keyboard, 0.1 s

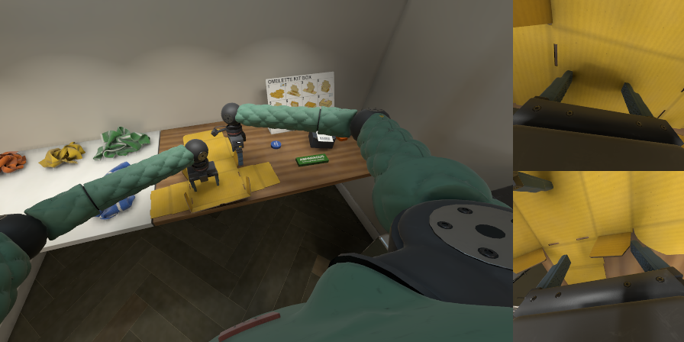R -89 637 695, 4 99 -11, -33 12 94, 110. L -224 701 565, 0 100 0, 94 0 33, 90. Camera 716, 0 73 68, 100 0 0

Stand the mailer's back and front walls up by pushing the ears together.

R> d4 r6 s9
